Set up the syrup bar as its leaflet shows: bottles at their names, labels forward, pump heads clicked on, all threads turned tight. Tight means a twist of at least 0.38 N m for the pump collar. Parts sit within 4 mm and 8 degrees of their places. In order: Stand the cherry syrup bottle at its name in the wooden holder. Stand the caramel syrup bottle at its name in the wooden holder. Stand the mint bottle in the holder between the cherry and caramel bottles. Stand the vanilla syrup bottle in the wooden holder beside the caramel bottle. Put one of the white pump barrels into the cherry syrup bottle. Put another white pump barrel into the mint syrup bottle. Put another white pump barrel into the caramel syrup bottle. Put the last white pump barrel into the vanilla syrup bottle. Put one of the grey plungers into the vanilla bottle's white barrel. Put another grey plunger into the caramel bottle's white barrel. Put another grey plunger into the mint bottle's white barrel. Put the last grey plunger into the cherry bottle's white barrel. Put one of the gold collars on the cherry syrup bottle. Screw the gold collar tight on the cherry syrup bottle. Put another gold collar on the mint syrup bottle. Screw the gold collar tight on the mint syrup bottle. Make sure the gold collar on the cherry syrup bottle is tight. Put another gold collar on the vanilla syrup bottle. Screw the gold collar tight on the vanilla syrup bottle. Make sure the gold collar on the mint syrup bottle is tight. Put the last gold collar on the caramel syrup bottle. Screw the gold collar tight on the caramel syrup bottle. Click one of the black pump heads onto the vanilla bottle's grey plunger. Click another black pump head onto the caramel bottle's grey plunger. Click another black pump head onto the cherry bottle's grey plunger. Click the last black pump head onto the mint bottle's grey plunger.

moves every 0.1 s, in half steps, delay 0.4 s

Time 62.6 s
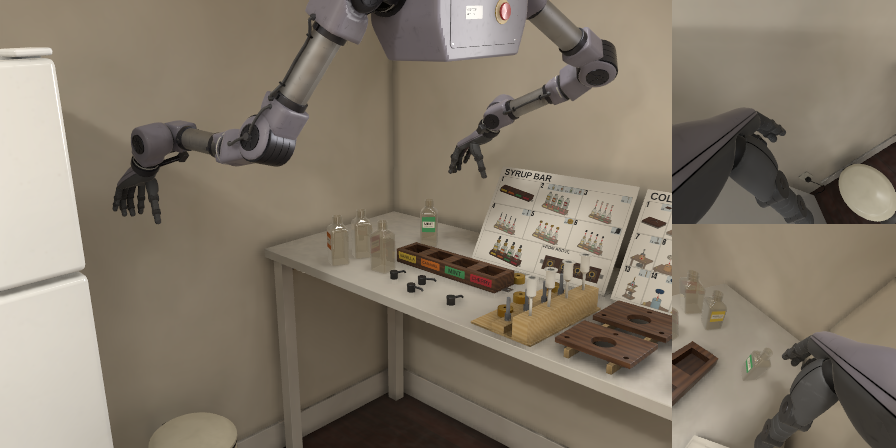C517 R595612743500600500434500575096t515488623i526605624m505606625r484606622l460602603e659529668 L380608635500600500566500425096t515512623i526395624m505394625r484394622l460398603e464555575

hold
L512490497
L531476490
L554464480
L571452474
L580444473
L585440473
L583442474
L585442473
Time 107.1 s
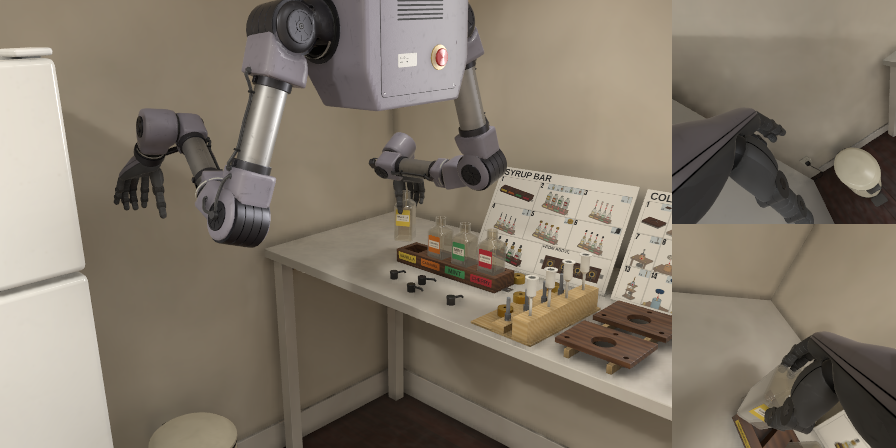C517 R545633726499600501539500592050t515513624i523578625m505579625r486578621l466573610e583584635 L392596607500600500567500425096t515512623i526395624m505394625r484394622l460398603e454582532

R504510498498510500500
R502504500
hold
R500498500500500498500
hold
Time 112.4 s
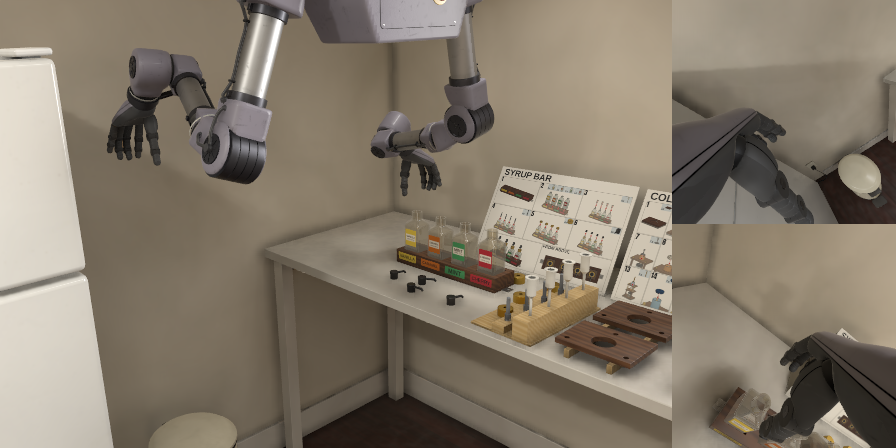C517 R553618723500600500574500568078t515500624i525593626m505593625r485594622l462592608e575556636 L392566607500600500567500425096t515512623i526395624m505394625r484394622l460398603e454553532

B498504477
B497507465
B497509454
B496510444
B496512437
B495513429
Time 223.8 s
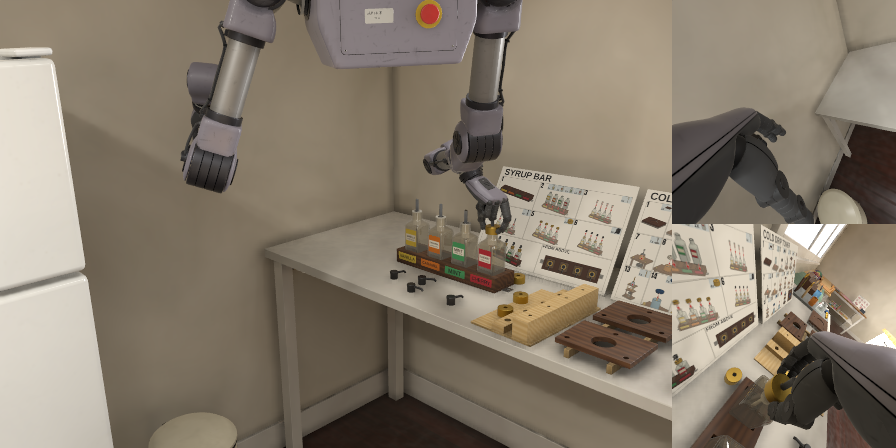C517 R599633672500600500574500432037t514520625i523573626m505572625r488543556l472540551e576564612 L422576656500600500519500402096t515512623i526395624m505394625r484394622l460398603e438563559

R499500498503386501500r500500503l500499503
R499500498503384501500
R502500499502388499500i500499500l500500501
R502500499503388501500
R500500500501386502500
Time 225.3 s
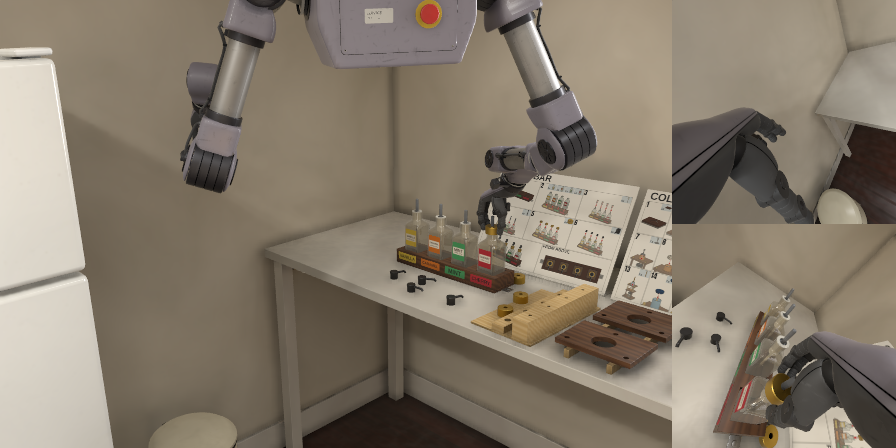C517 R599634672502600500442501581045t515517625i523576626m505577625r489540566l473538559e616558577 L422576656500600500519500402096t515512623i526395624m505394625r484394622l460398603e437563559

R498498501498388504500
R496498500497388502500
R498496501496406500500
R497496499496430500500
R500498500497458499500
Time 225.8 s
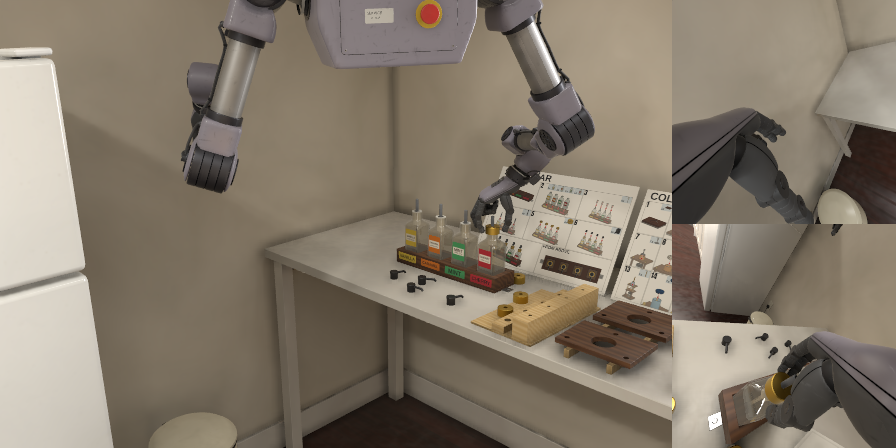C517 R599634672501600501400501504045t515517625i523576626m505577625r489540566l473538559e619557596 L422576656500600500519500402096t515512623i526395624m505394625r484394622l460398603e438563559

hold
hold
Rt500501500i500498500m500499500
Rt500505500i500495500m500495500
Rt500508500i499494500
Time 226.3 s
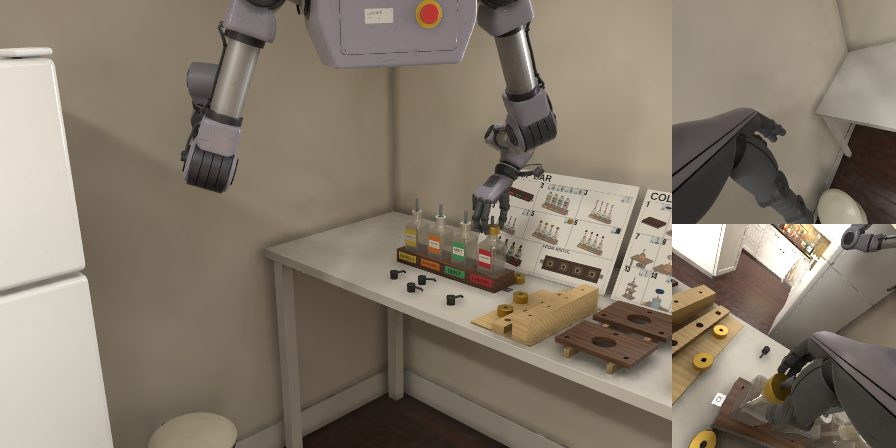C517 R599634672500600501418500443045t515517625i523576626m505577625r489540566l473538559e606558615 L422576656500600500519500402096t515512623i526395624m505394625r484394622l460398603e438563559

R500500500500502500500t500505500i499494500m500495500
R500500500500508500500t500505500i500499500m500495500
R500500500500514500500t500499500m500495500
R500500500500530500500t501513497i499491498m500495498r500500499l500500499
R500500500500550500500t502526492i499484496m500490496r500500497l500500497
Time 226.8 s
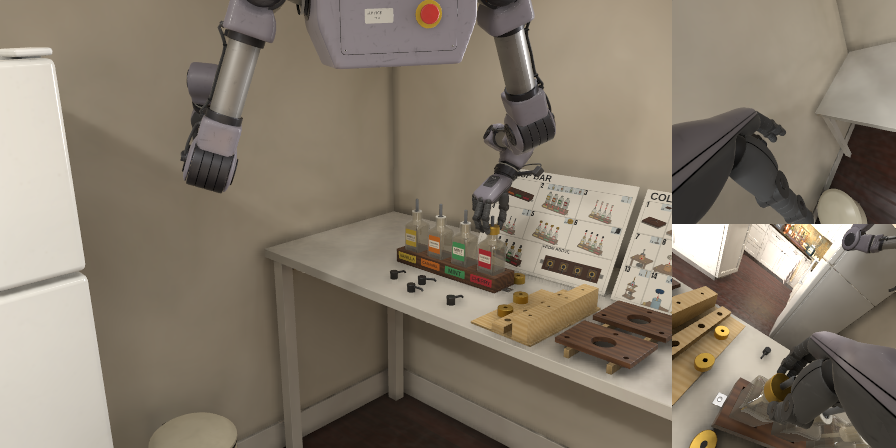C517 R599634672500600500418500443034t515522625i523571626m505572625r489540566l473538559e605558615 L422576656500600500519500402096t515512623i526395624m505394625r484394622l460398603e438563559

R503500498500576500500t503527491i499485496m500490496
R502500499500594500500t504528491i499484496m500489496r500500497
R501500497501602502500t505529490i499483495m500488495r500500497l500500498
R499500498501602502500l500500498
R499500498503604501500t505527491i499484495m500490496r500500497l500500498
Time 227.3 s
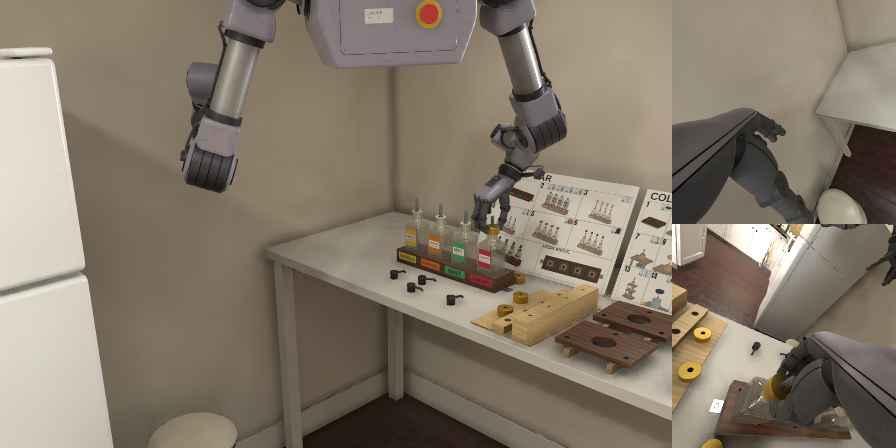C517 R599634672501600500403501477029t514525624i523570626m505568625r489540563l473538557e613558607 L422576656500600500519500402096t515512623i526395624m505394625r484394622l460398603e437563559

R499500498503606501500t505525492i499485496l500501498
R499500498503606501500t505523493i499486496m500492497r500501497l500501498
R497500499503606501500t505522493i499487496l500501498
R497500499502604499500t504521494i499487497m500493497r500501498l500501498
R497500499502604499500r500501498
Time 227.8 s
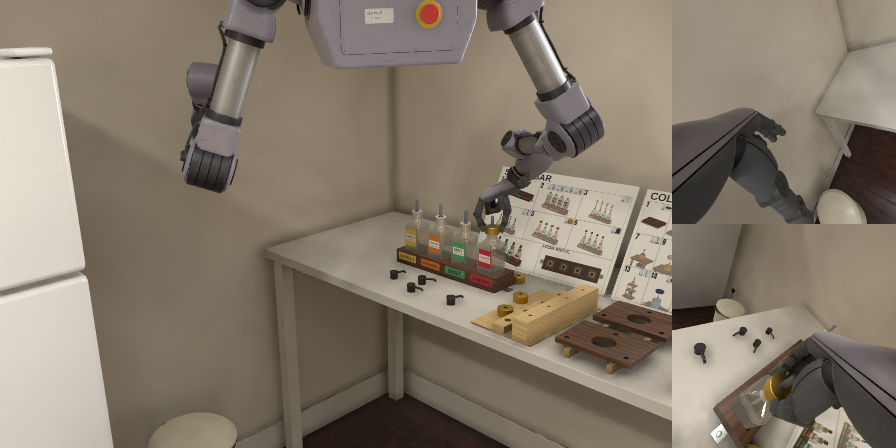C517 R599634672500600499423501564029t514525624i523570625m505568625r489540559l473538554e620556584 L422576656500600500519500402096t515512623i526395624m505394625r484394622l460398603e437563559

R498500501502604499500l500501499
R498500501501604497500t504522493m500492497r500501499l500501499
R497500502501604497500
R497500502501604497500
R497500502501606497500t504523493i499485496m500491497
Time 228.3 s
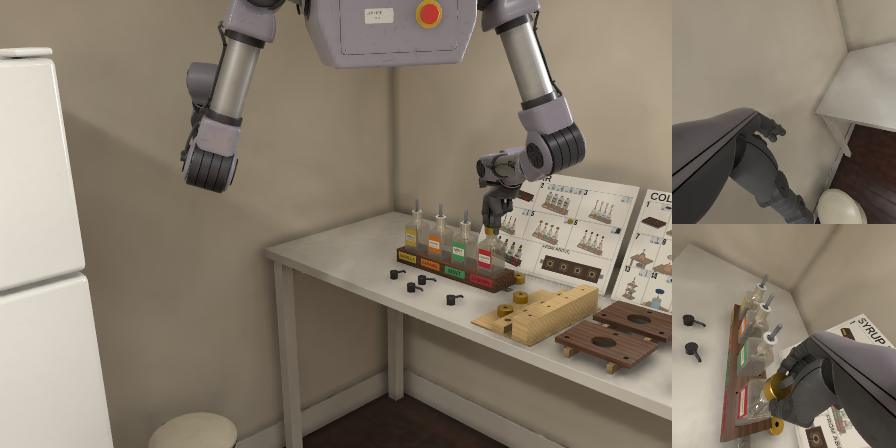C517 R599634672499600499507501600029t515525624i523570626m505568624r488542556l472540551e601563570 L422576656500600500519500402096t515512623i526395624m505394625r484394622l460398603e438563559

R499500503501604497500
R499500503499602498500t504524493
R499500503499602498500
R498500501499604498500
R498500501497606499500
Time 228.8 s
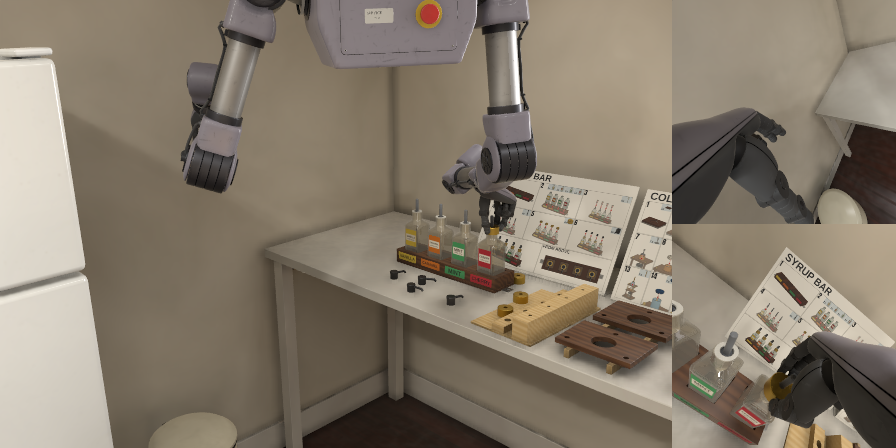C517 R599634672499600500579501561029t515525624i523570626m505568624r488543556l472540551e584567575 L422576656500600500519500402096t515512623i526395624m505394625r484394622l460398603e438563559

R499500503497606499500
R501500502497602499500
R500500500497584499500
R500500500497562499500
R500498500497534499500
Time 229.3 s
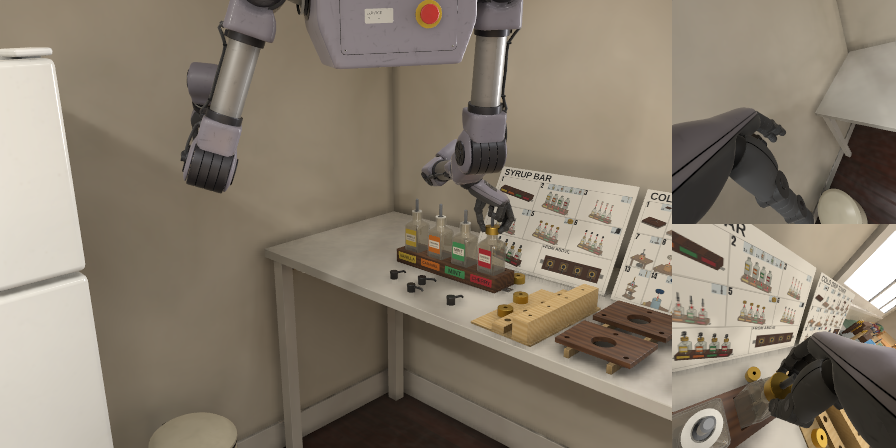C517 R599634672499600501596501473029t515525624i523570626m505568624r488543556l472540551e575568596 L422576656500600500519500402096t515512623i526395624m505394625r484394622l460398603e438563559

R500498500498514501500
Rt503520495i499487497m500493498
Rt503516496i499489497m500495499
Rt502512497i499492498m500496499
Rt501504499i500497499m500499499
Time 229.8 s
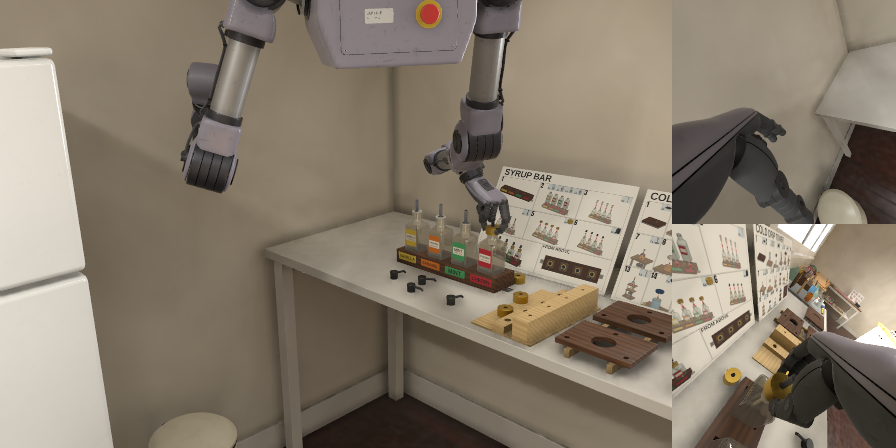C517 R599634672500600500567500425029t515525624i523570626m505568624r488543556l472540551e576564613 L422576656500600500519500402096t515512623i526395624m505394625r484394622l460398603e438563559

R501500502t500500499i500501500m500500499
R501500502500498500500t500499500
R500500500500496500500m500501500
R500500500500490500500i500501500m500501500
R500500500500482500500t500498500i500503500m500503500
R500500500500466500500t500494500i501506500m500506501r500499503l500499502
R500500500500446500500t500495500i500504500m500506501r500498506l501498505
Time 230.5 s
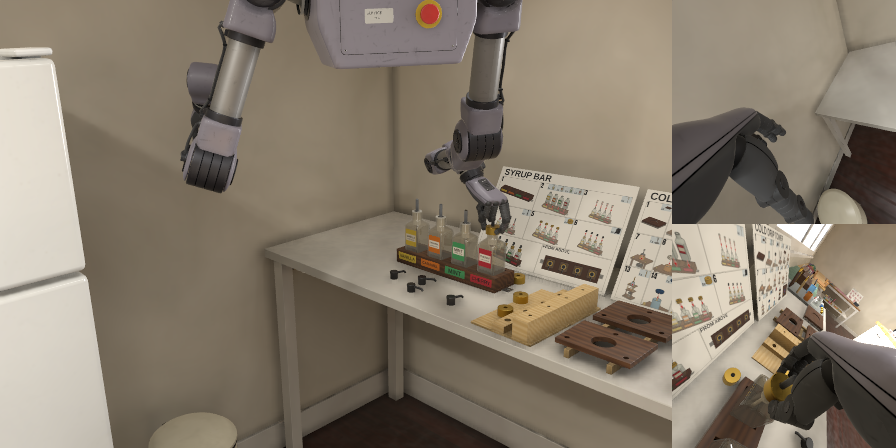C517 R599634672500600500567500426034t515522624i523572626m505569624r488543556l472540551e576564613 L422576656500600500519500402096t515512623i526395624m505394625r484394622l460398603e438563559

R499500498500420500500r500497507l501497506
R499502498500400500500r500499506l500498505
R499502498502392499500i500499500r500500504l500500504
R500500500502388499500r500500503
R499500498502388499500
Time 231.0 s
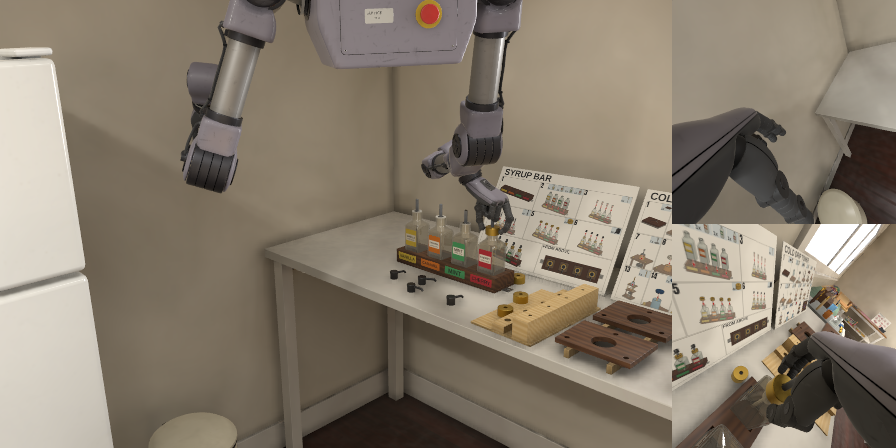C517 R599634672499600500587500450044t515517624i523577626m505576625r488541560l473539554e575565608 L422576656500600500519500402096t515512623i526395624m505394625r484394622l460398603e438563559

R502500499503390501500l500500501
R502500499501390502500
R500498500501390502500
R500498500503386501500
R502498499504390502500
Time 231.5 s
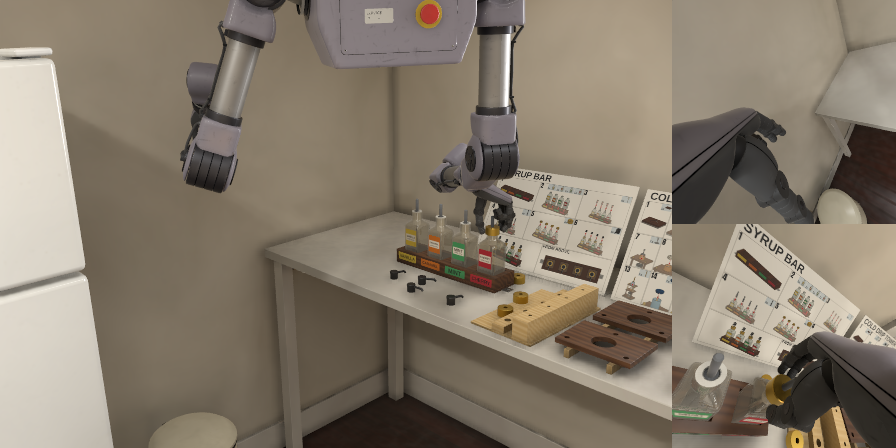C517 R599634672500600499584500554044t515517624i523576626m505576625r489540566l473538559e581568579 L422576656500600500519500402096t515512623i526395624m505394625r484394622l460398603e437563559

R503498501502392503500
R501498502501392502500
R499498503499392503500
R500498500499394503500
R501498502499390503500
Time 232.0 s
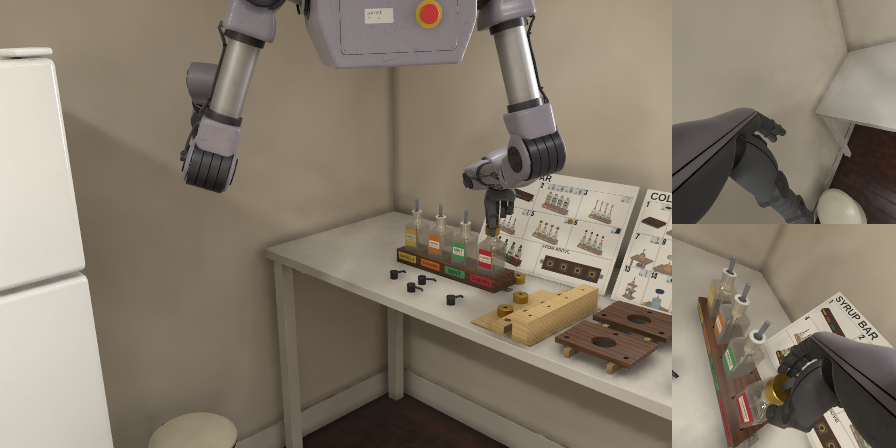C517 R599634672501600500510500599044t515517624i523576626m505576625r489540566l473538560e596564570 L422576656500600500519500402096t515512623i526395624m505394625r484394622l460398603e437563559

R501498502498392504500
R498496504498388504500
R498496501498388504500
R498498501498388504500
R498498501497390502500
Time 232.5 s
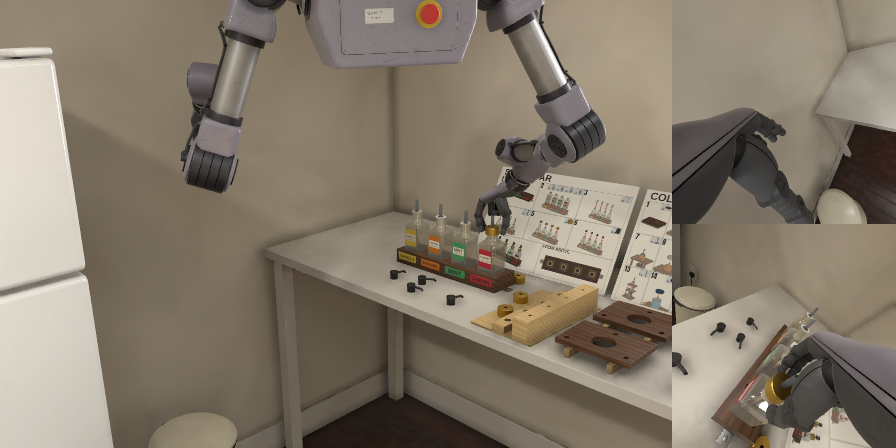C517 R599635672502600500423501564044t515517624i523576626m505576625r489540566l473538560e618557580 L422576656500600500519500402096t515512623i526395624m505394625r484394622l460398603e438563559

R498496501498406501500
R497496499497430499500
R499500498497460499500
R498500501497484499500
hold
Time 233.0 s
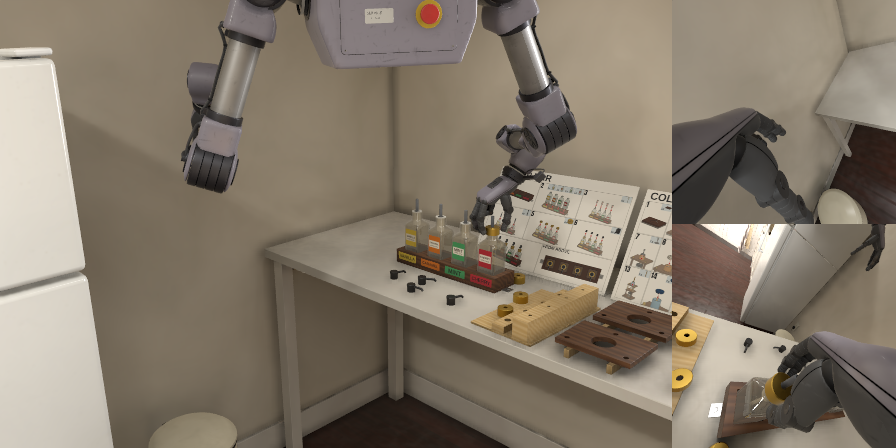C517 R599634672500600501405500470044t515517624i523576626m505576625r489540566l473538560e613558606 L422576656500600500519500402096t515512623i526395624m505394625r484394622l460398603e438563559

hold
Rt500501500i500498500m500499500
Rt500504500i500495500m500495500
R500500500500502500500t500508500i499494500
R500500500500504500500t500504500i499494500m500495500
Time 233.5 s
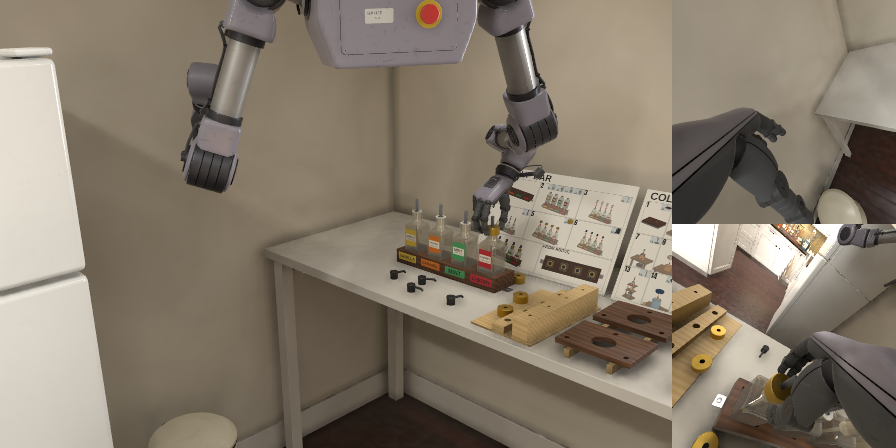C517 R599634672500600500415500447044t515517624i523576626m505576625r489540566l473538560e606558614 L422576656500600500519500402096t515512623i526395624m505394625r484394622l460398603e438563559

R500500500500508500500t500504500i499495500m500495500
R500500500500514500500t500498500i500499500m500495500
R500500500500530500500t501513497i499492498m500495498r500500499l500500499
R502500499500550500500t503528492i499486496m500490496r500500497l500500497
R502500499500578500500t504535488i499483495m500487494
R500500500500600500500t505536487i498481494m500485494r500500497
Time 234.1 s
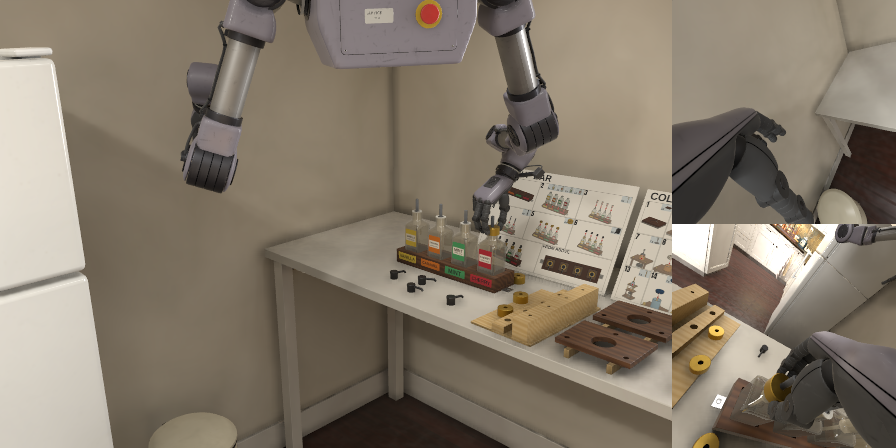C517 R599634672500600500413500451033t515521624i523570626m505570626r489540566l473538560e607558613 L422576656500600500519500402096t515512623i526395624m505394625r484394622l460398603e438563559

R500500500501612502500t505534487m500486494r500500497l500500498
R500500500503612501500t505531489i499482495m500487495l500500498
R500500500503614501500t505528490i499484495m500488495r500500497l500500498
R499500498503614501500t505525492i499486496m500490496r500501497l500500498
R500500500503612501500t505522493i499487496m500491496l500501498
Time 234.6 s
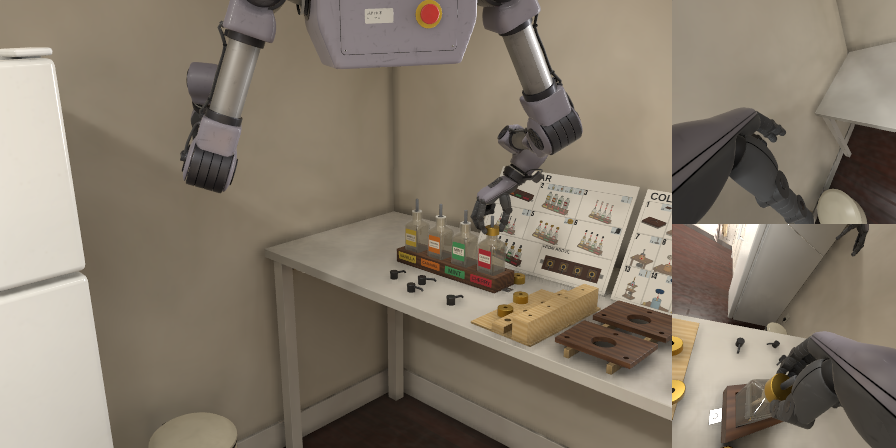C517 R599634672501600499400501503029t513524624i522569626m505568625r489540563l473538557e616557601 L422576656500600500519500402096t515512623i526395624m505394625r484394622l460398603e437563559

R498500501503608498500t505520495i499488497m500492497r500501498l500501498
R498500501503608498500t504519495r500501498l500501498
R497500499502610499500t503521494i499487497l500501498
R498500501501610497500t503522493r500501499
R497500502501612497500t503524493i499486496m500491497r500502499l500501499
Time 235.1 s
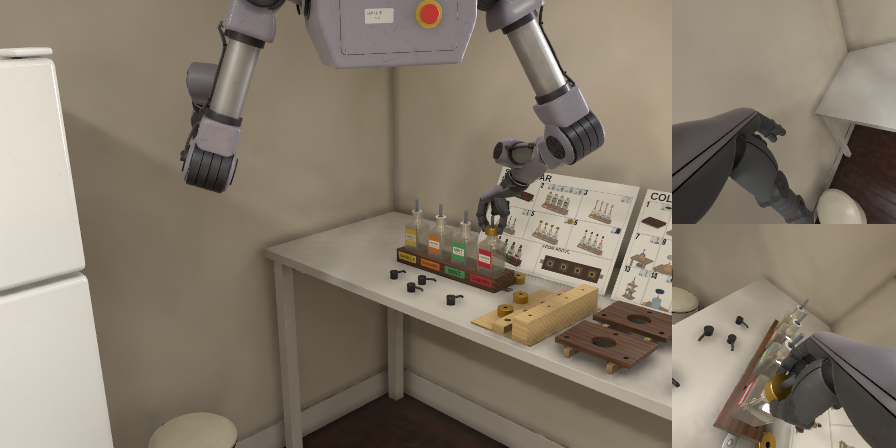C517 R599634672499600499457501590030t514524624i522570625m505568625r488541558l473538553e611560574 L422576656500600500519500402096t515512623i526395624m505394625r484394622l460398603e437563559

R497500502501612497500t504526491i499484495m500489496
R498500501501614497500t504527491
R499500503500614496500t505527491
R499500503498614497500t505528491
R499500503499612498500
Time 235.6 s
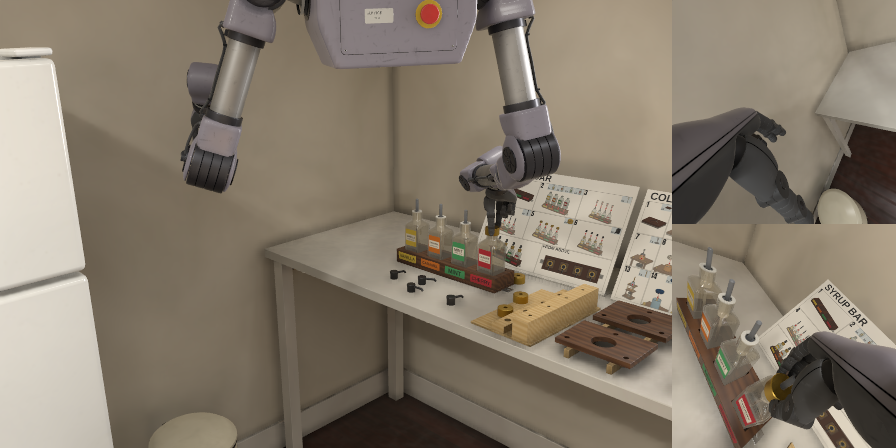C517 R599635672498600500552501585030t514524624i522569625m505568625r488543556l472540551e588566573 L422576656500600500519500402096t515512623i526395624m505394625r484394622l460398603e438563559

R498500501499612498500t505527491
R498500501497612499500t505526492i499485496
R499498503497612499500
R501498502497596499500t505525492i499486496m500490496
R500498500497572499500
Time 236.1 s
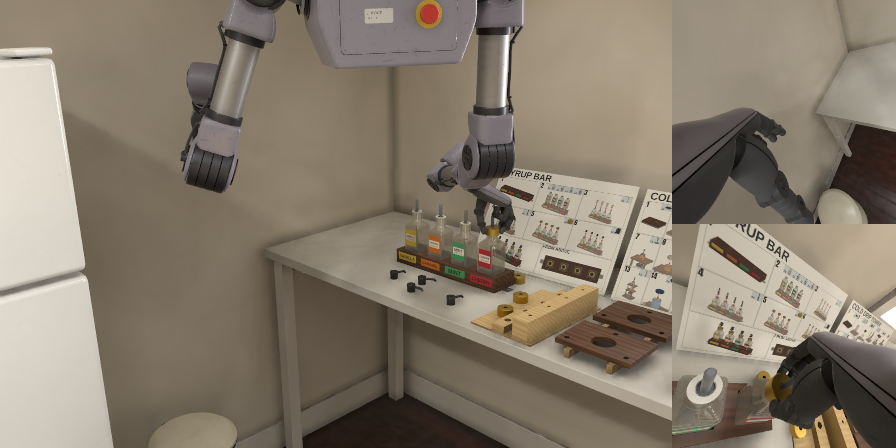C517 R599635672499600501600501501029t514524624i522569625m505568624r488543555l472540551e575568594 L422576656500600500519500402096t515512623i526395624m505394625r484394622l460398603e438563559

R500498500497542499500t505524493m500491497
hold
R501498502498504501500t504523493i499487496
Rt503516496i499490498m500494499
hold
